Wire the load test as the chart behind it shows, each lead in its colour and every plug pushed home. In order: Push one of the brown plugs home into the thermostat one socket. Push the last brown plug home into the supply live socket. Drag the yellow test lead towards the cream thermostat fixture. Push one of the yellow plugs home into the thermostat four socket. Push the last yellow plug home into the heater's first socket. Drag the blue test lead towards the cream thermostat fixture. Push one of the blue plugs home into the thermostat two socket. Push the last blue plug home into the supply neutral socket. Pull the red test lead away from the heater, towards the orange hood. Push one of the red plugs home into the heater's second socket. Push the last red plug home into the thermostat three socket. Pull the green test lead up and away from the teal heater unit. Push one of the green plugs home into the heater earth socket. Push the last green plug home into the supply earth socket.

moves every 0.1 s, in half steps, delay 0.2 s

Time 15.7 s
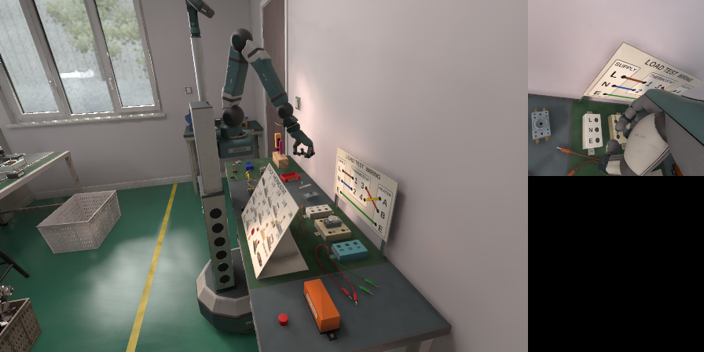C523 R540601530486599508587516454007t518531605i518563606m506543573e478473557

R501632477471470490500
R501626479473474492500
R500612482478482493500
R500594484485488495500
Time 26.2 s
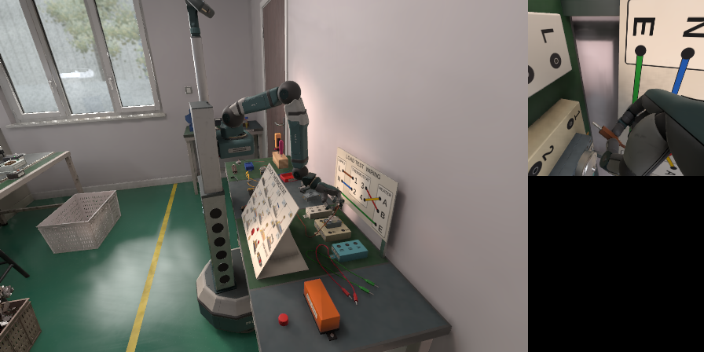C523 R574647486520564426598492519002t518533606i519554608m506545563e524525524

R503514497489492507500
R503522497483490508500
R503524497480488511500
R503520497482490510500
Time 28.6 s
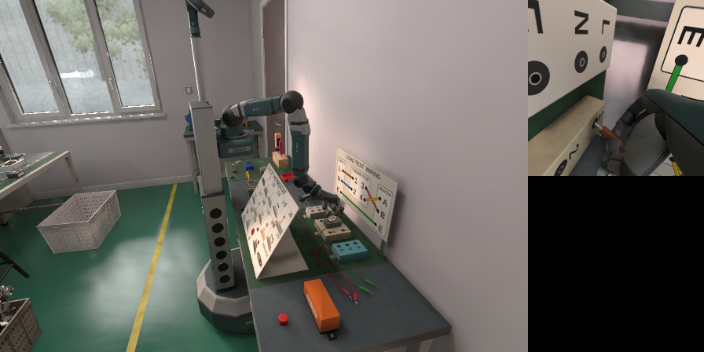C523 R575656485522554419596503528001t517533606i520553608m506545563e527535523

Ri500490493
Rt501506496
hold
Rt501506497i500489492
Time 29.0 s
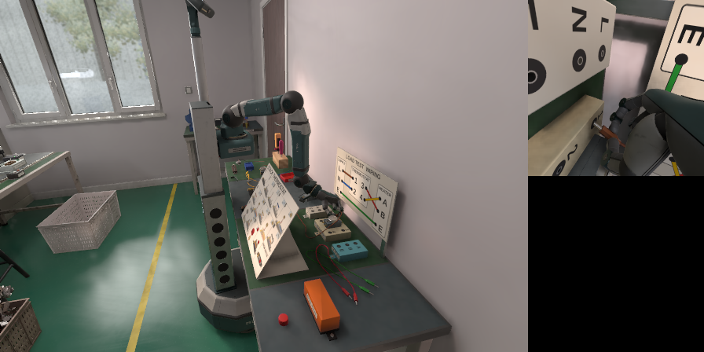C523 R575656485522554419596502528000t518534606i523554608m506545563e527535523

hold
hold
hold
hold
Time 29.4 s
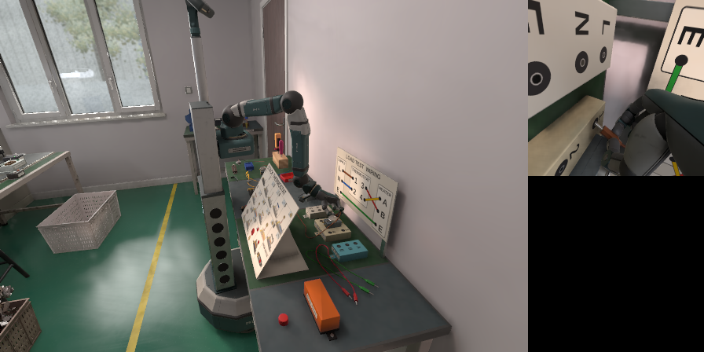C523 R575656485522554419596503528001t517534606i519554608m506545563e527535523

hold
hold
hold
R500500502
R499498504500500498500
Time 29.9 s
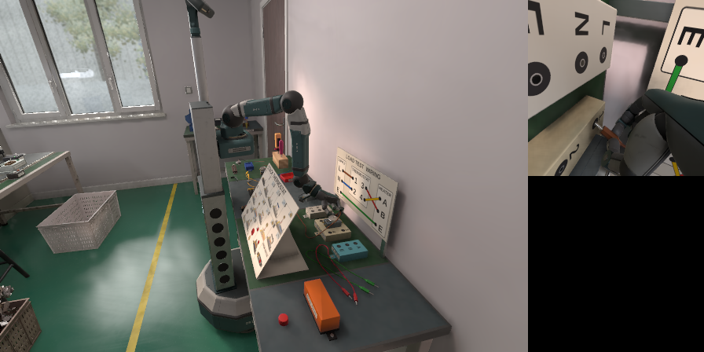C523 R575656485522554419596503528001t517534606i519554608m506545563e527535523

R497498507
R496498509500498500500
R496498511
R498498509
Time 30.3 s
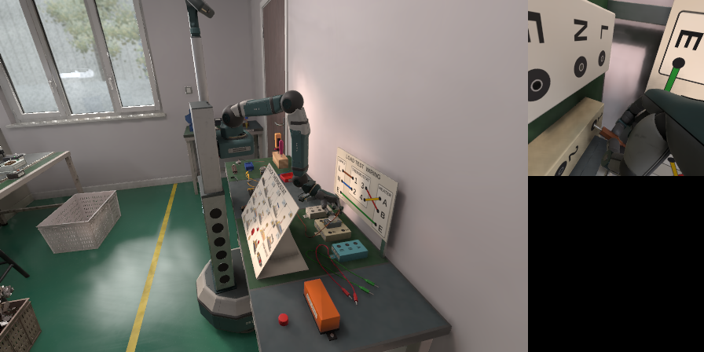C523 R575655486523554419596502529001t517534606i519554608m506545563e527535524

R498500509t501504498i502490493
R496500509t501501499i502493495
R496504507507502503500t501500499i501494495
R499506502515506505500t501501499i501492495
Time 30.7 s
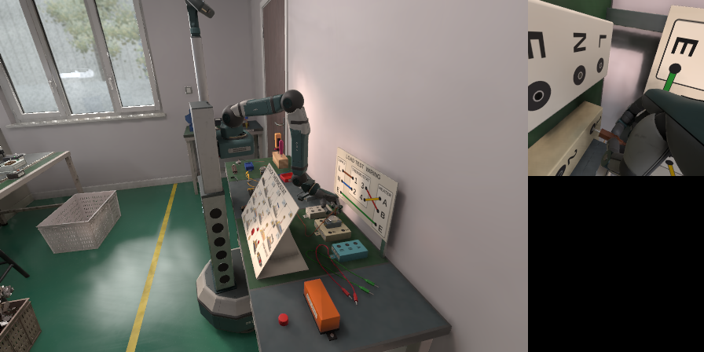C523 R574655488524554419596502530001t517534607i519554608m506545563e527535524

R500506500522510507500t501503498i501491494
R501504498527512508500t500502498i501493495
R500504498528514508500t500502498
R500504498526516506500t500503498i498493495
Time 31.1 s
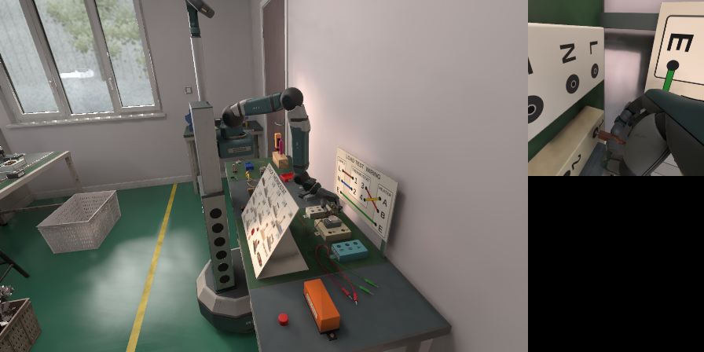C523 R574656489518564425597502525002t518533607i522554608m506545563e527532525

R501502498515510503500t501501499i501494496
Rt501502499i502493496
Rt501503498i502492495
R502502500500500500500t501504498i502491495
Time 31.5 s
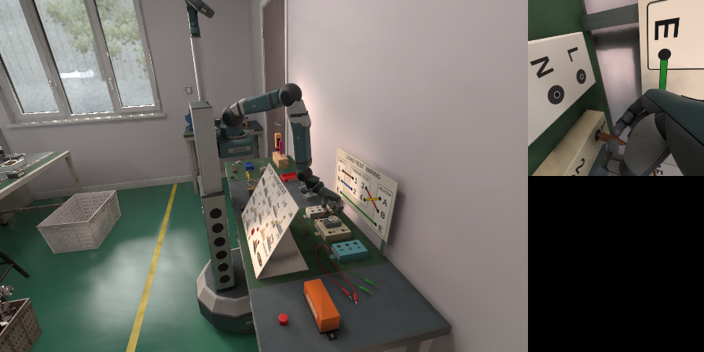C523 R573657489510575435598502517002t518533607i519554608m506545563e525528525

Rt501505497i501490494
Rt500504498i499492495
Rt500501499i498497498
Rt500499500i501501500
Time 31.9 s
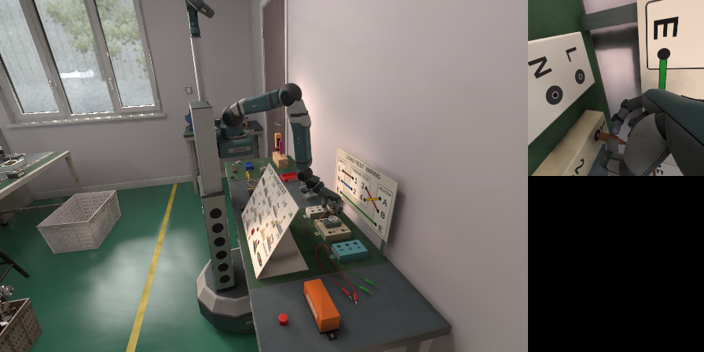C523 R574657489509575435599502517001t518533607i521554608m506545563e525528525

Rt500496501i501503500
Rt500494501i500505500
Rt499490501i499512500m500499505
Rt499494500i498510500m500498507
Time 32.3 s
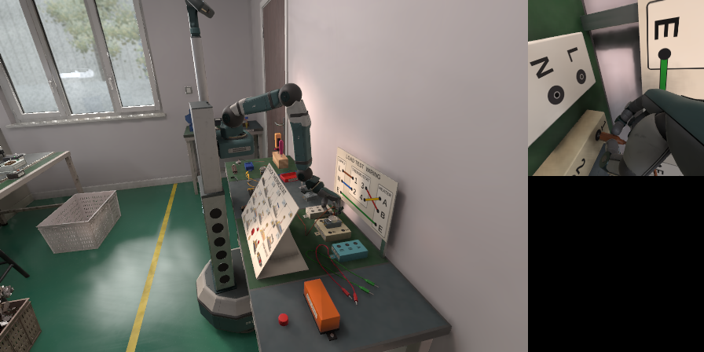C523 R573657489509575435599502517004t518531607i520556608m506545563e525528525

Rt500500499m500498507
Ri498502500m500500506
Rt500504499m500500505
Rt500502499m500501505
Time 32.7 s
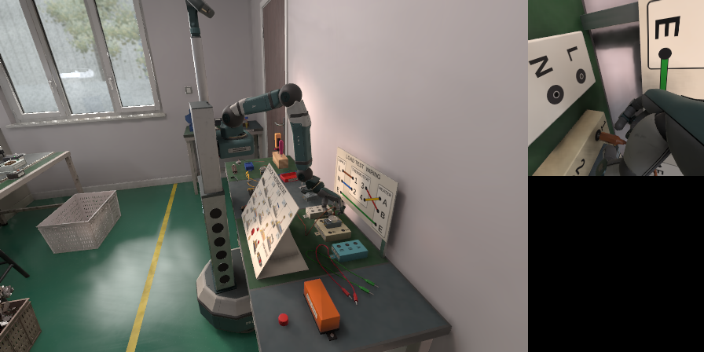C523 R574657489510575435599502517014t517525608i518566608m506543569e525528525

Rm500500504
hold
Rm500500501
Rm500500499
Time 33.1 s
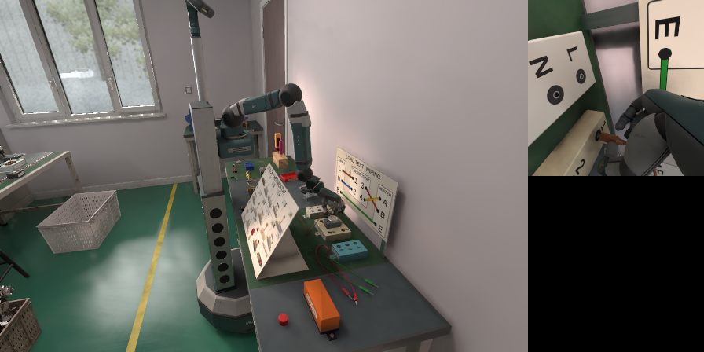C523 R574657489510575435598502517012t518528606i517566608m506544575e525528525

hold
hold
R497502497497500497500
R495502495495500495500
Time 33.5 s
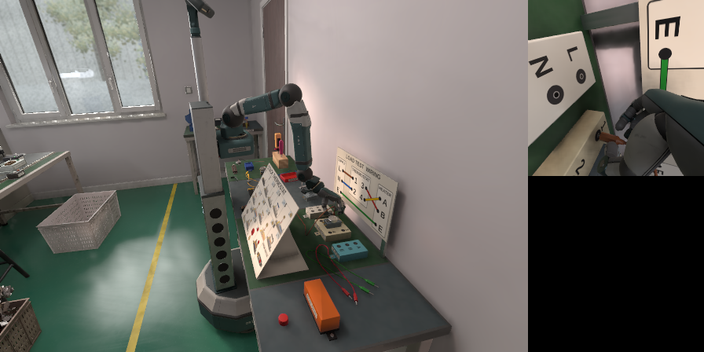C523 R574657489510575435598502517012t518528606i517566608m507544575e525528525

R495502497495500495500
hold
R498500500500500500500
Rm499500500
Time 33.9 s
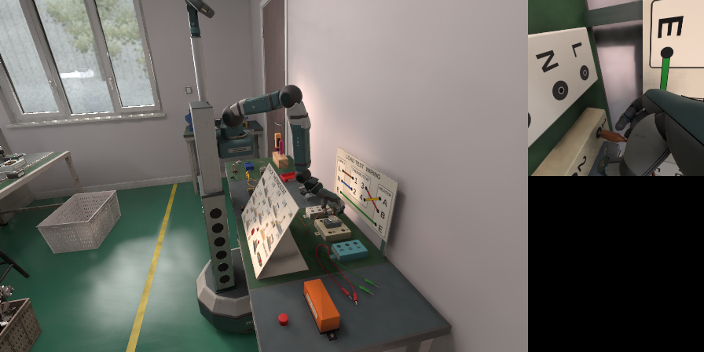C523 R573658488512573433599500517012t518528606i517566608m507544574e525530524

hold
hold
Rm500499500
Rt500505500i500495500
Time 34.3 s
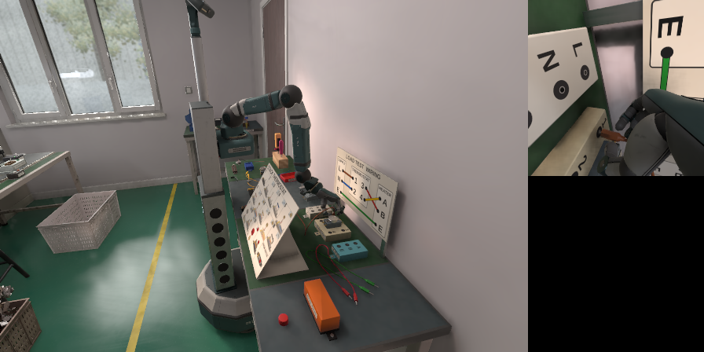C523 R573657488512573433599500517012t518528606i517566608m506544574e525529524

hold
Ri501495500
Ri501495500
Rt500501500i501495500
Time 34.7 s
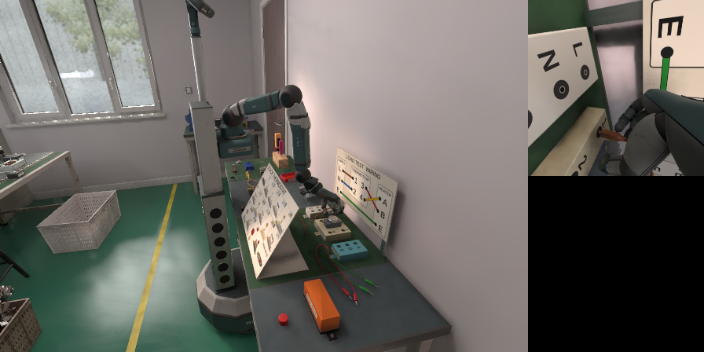C523 R573657488512573433599500517006t518532606i518563608m506544575e525529524

Rt500499500i500495500
Rt500496500i500495500
Ri500495500
Rt500503499i500497498
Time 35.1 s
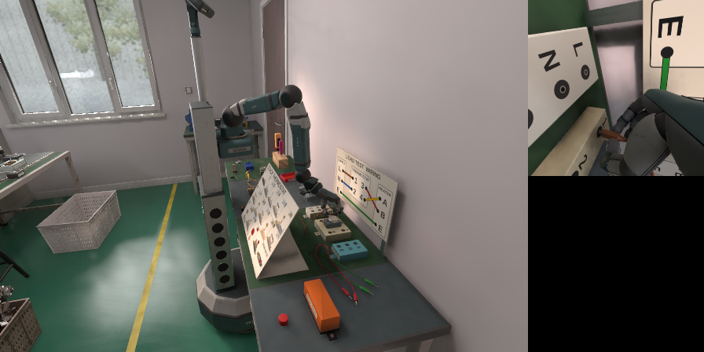C523 R573657488512573433599500517003t518532606i518558608m506543574e525530524

Rt501511496i502493495m500500498
Rt502516493i503488491m500500497
Rt502515493i503487492
Rm500500497
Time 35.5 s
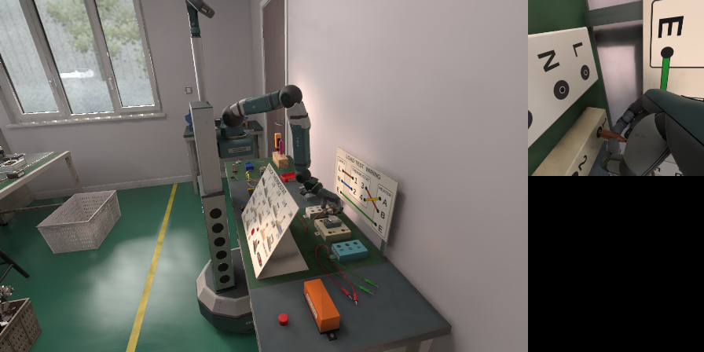C523 R573658488512573433599500517001t518534606i519556608m506543573e525530524

Rt501514493m500500497
Rt501510496i502489494
Rt500506498i501493496m500500497
Rm500500497
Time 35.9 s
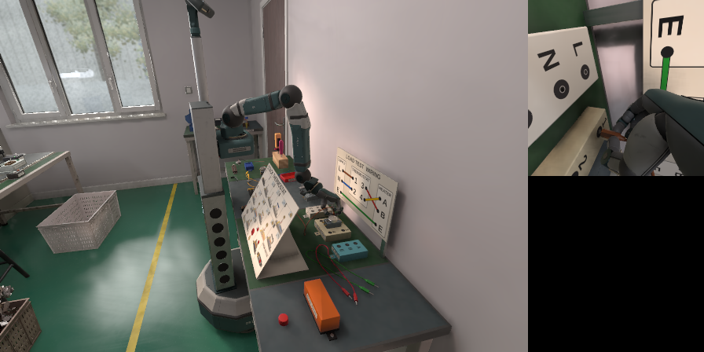C523 R573658488512573433599500517000t518535605i519556608m506544572e525530524

Rt500508496i499490494
Rt500507497i501492496m500500497
Rm500500497
hold
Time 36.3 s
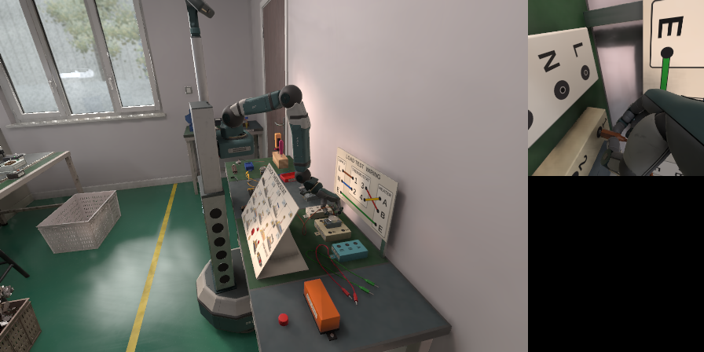C523 R573658488512573433599500517000t518535606i518555608m506545570e525530524

R500504500m500500497
R500510500
R498514500t501508497i502492495m500500497
R496518499t501509496i502490494m500500497
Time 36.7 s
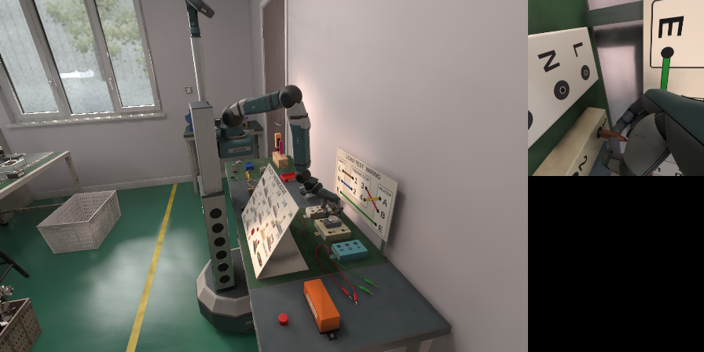C523 R573658488512573433599500517001t517535606i518555608m506545567e525530524

R495518497t501511495i502489493
R495516497t502512495i503487493m500500498
R497518497t502513495i502486492
R498520499t502514494i500484490
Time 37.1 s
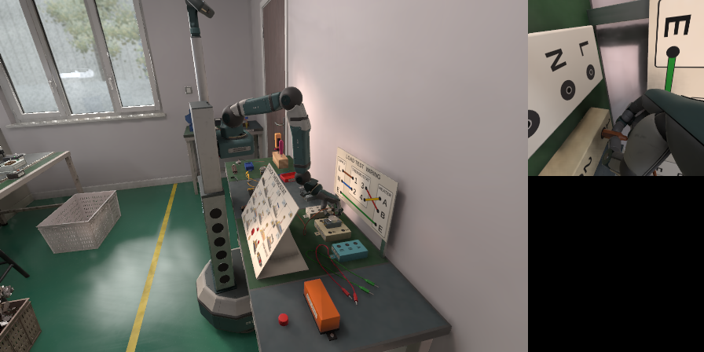C523 R573659488512572432599499517000t517536604i521556609m506546564e526532524

R500518498
R500518500
hold
R498518500
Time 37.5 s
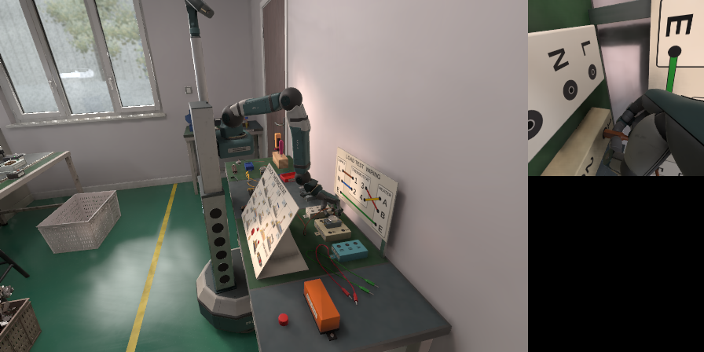C523 R573660488512573432599499517000t516536604i519556608m506546563e526532523

hold
R498518499500500502500
R497518497
hold
hold
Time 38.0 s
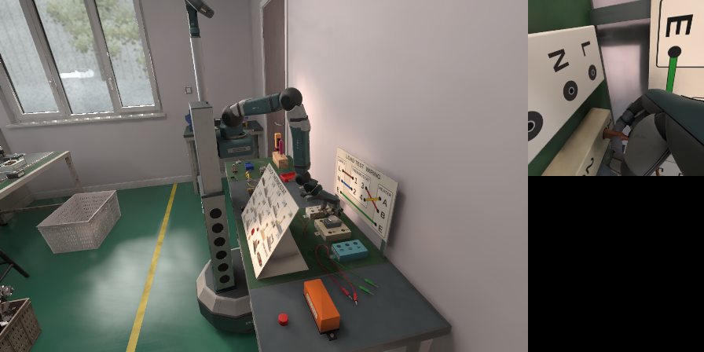C523 R573660488512573432599499517000t516536604i519556608m506546563e526532523

R498506500
R500498502
R500498502
hold
R498500500
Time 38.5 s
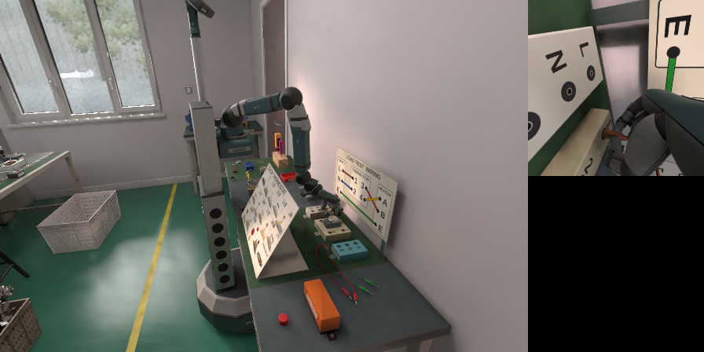C523 R573659488512573433599500517000t517536605i519556609m506546563e526531524

hold
hold
Rt502512495i502486491
Rt501507497i501492494m500499502
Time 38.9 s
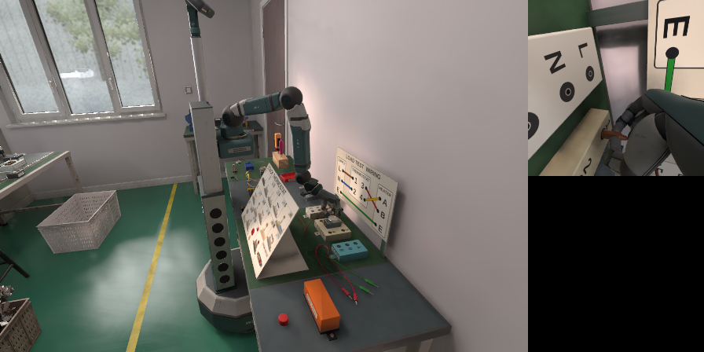C523 R573659488512573433599500517000t517536605i519556609m506546563e526531524

Rt501497500i500503497m500498507
Rt500491501i498511498m500499507
Rt500490502i498512499m500500509
Rt500490503i498511500m500501508
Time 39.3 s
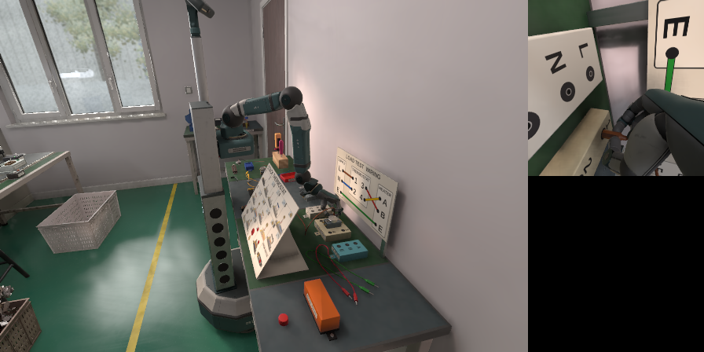C523 R573659488512573433599500517001t517535605i519558608m506544566e526531524

Rt500495501i499504501m500500508
Rt500498500i500501500m500500507
Rt500500499i500499500m500501506
hold
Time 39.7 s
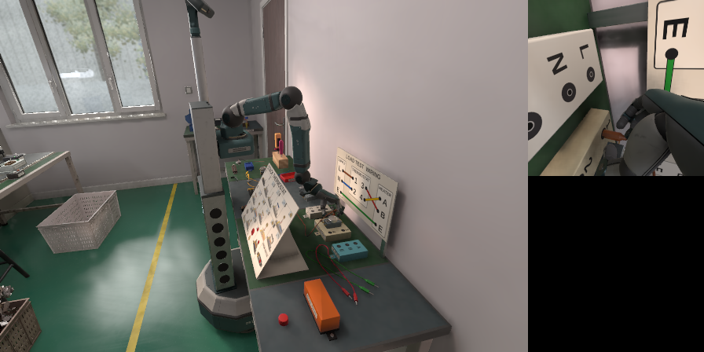C523 R573659488512573433599500517016t517525607i517569608m506543573e526531524

hold
Rm499502503
hold
hold
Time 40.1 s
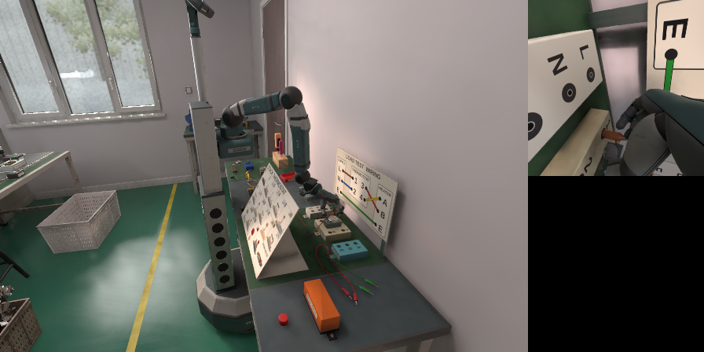C523 R573659489512573433599500517016t517525606i517569608m507543575e526531524

hold
Rm500502503
hold
Rm500502502
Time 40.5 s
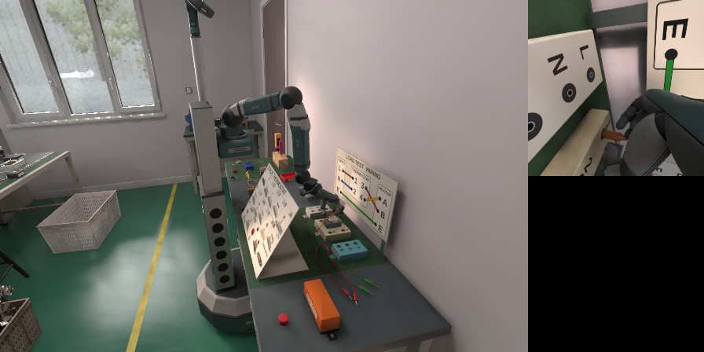C523 R573659489512573433599499517016t517525606i517569608m506543575e526531524

hold
hold
hold
R503486503500498500500t500502500i500499500m500500501
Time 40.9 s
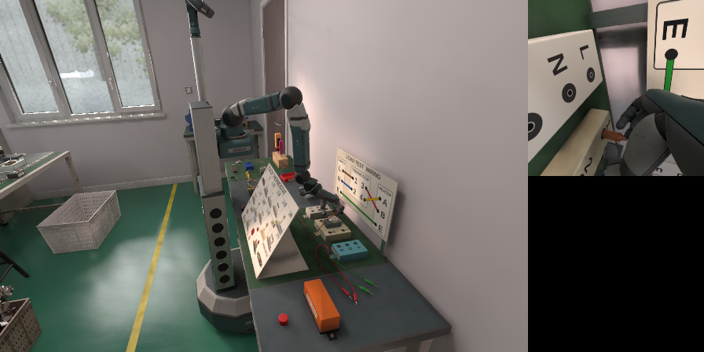C523 R573659489512573433599500517016t517525606i517569608m506543574e526531524

R500470510t500505499i501495499m500500498
R497456515500498500500t500502499i500498499m500500499
R491452523500498502500t501505498i501495498m500500497
R471458533502498501500t500498501i500502501m500500501
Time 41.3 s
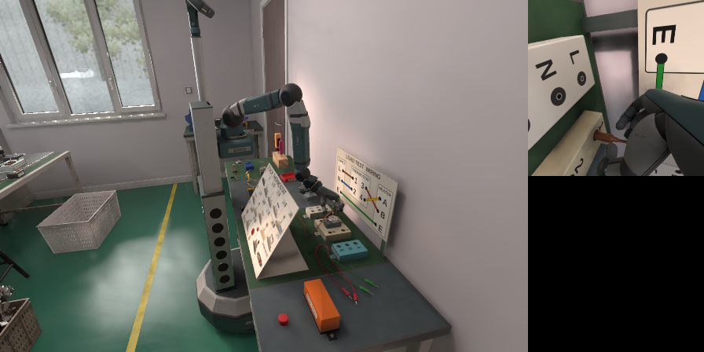C523 R573655490513573433598499518012t517528606i517566607m506544574e525528525

R445468546506502501500t500498501
R415484557510506500500
R392500564511508502500
R383506564511508502500
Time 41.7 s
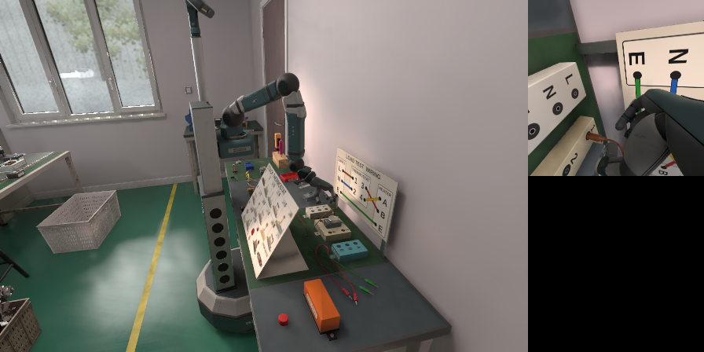C523 R564647499513575435598499518013t517527606i518567608m506544574e523518528

R387510561511508502500
R402524554509506502500
R420538543507504503500
R445540529505502503500
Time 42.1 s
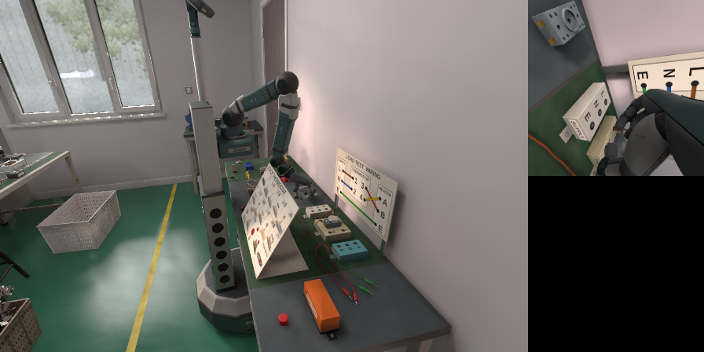C523 R540648513509580441599499512014t517527606i518568608m506544574e522517529

R465532518
R483516508
R494504501
hold
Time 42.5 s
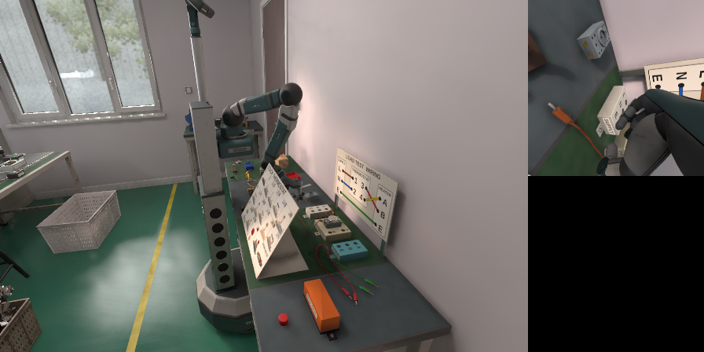C523 R530656519507582443599500511014t517527606i518568608m506544574e526528526

hold
R496516511500498500500
R493532522500496500500
R493542530500492500500
R493544530500492500500
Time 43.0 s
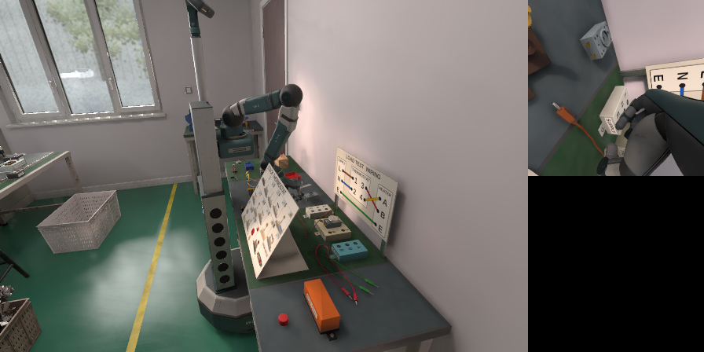C523 R529657520507582443599500511014t517527606i518568608m506544574e527530526

R493540524500494500500
R495534515
R498530509
R499524504500498502500
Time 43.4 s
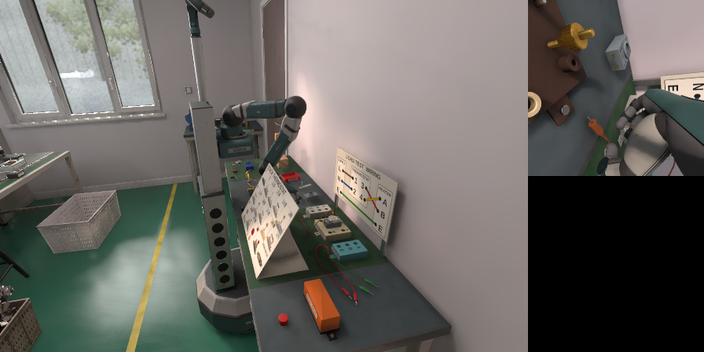C523 R528666526510582443599500516014t517527606i518568608m506544574e531543528

R501514504
R500506502500500500500
hold
hold
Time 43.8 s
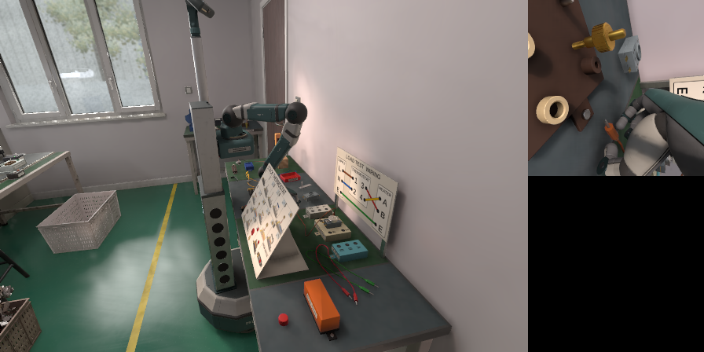C523 R527671527510582443598500518014t517527606i517567607m506544574e532548529

Rt501505500i500496500
hold
hold
Ri501495500
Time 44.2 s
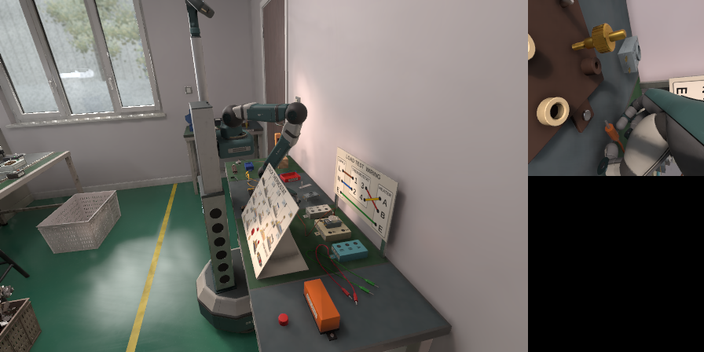C523 R527671527510582443598499517012t517528606i517567607m506544574e532548529

hold
Rt500498500i500499500
R496504501t500500499i500497499m500500499
Rt501502499i501496499m500500497
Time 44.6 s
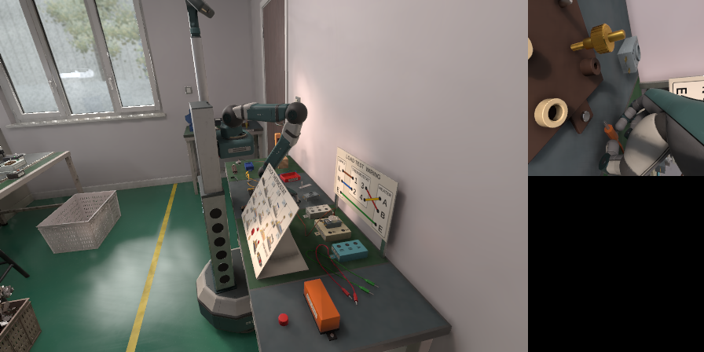C523 R528671527511582443598499517008t517531606i518565608m506544574e532548529

hold
Ri501495499m500500497
Rm500500497
Rt500502500m500500497
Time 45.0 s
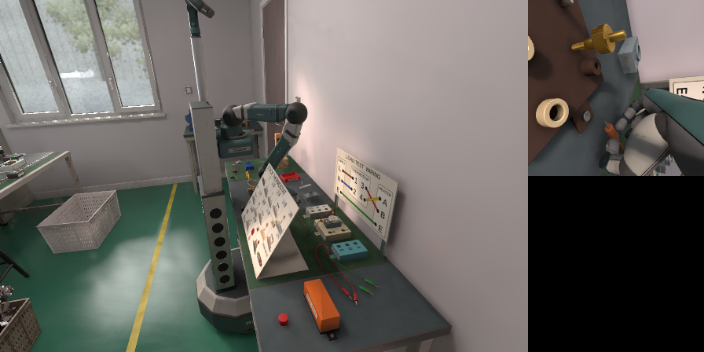C523 R528671527510582443598500517006t518533605i518563607m506544571e532548529

Ri500497500m500500497
Rt500502500m500500497
Ri500497500m500500497
Rt500502500m500500497
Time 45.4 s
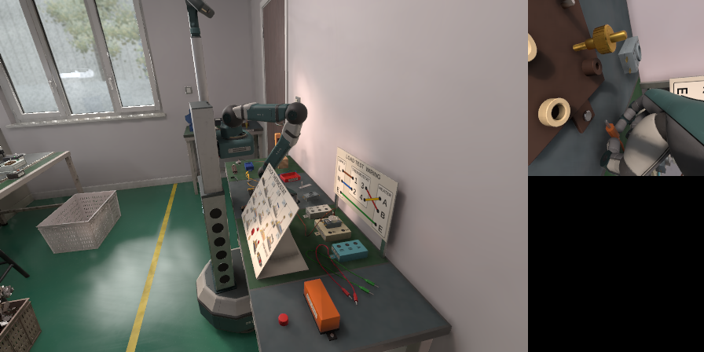C523 R527671527510582443598500518003t518534605i518560606m506544568e532548529

Rm500500497
Ri500497500m500501498
Rt500502500m500501498
Rm500501499
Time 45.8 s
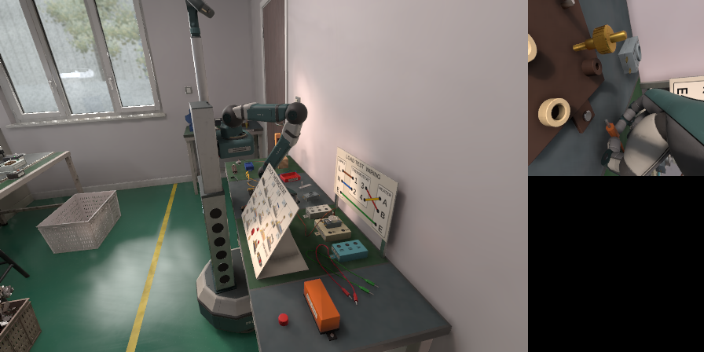C523 R527671527510582443598500518001t517535605i518560606m506544564e532548529

Rt501502499
Ri501497499
hold
hold
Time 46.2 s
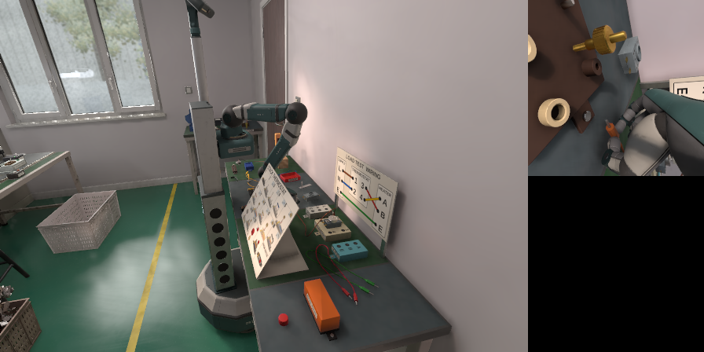C523 R527671527510582443598500518001t518536605i518559607m506545563e532548529

hold
Rt500502500
hold
hold
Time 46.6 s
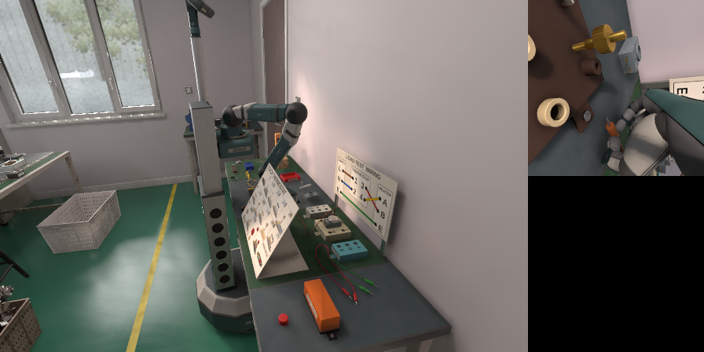C523 R527671527510582443598500518001t518536605i519559606m506545563e532548529

R502502500508506500500
R504502499516514500500
R508502500525522500500
R513502501533530501500
R515500501537536500500
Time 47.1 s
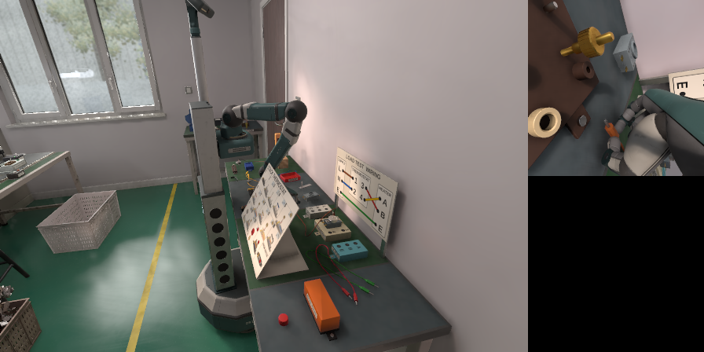C523 R528671527507586450599498511001t517536605i519558606m506545563e532546529

R515500501539540499500
R515500501538542495500
R513500501535544492500t501501500i500498500
R513500501532544488500i500499500m500500502
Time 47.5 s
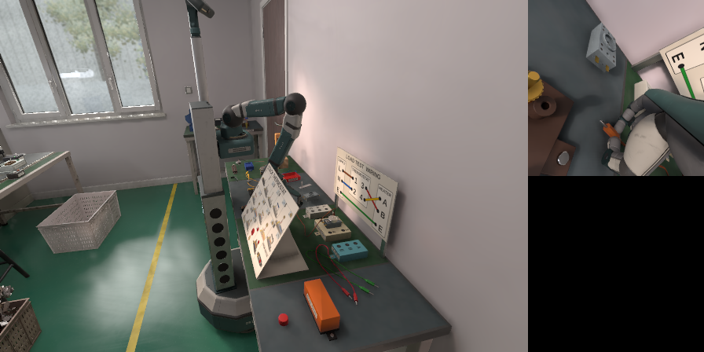C523 R530671529497597475599498483001t518536605i519558607m506545563e531538528

R511502502530542487500m500499503
R511502502529542485500t500501500m500499504
R511502502529544485500
R509502502528544481500m500500502
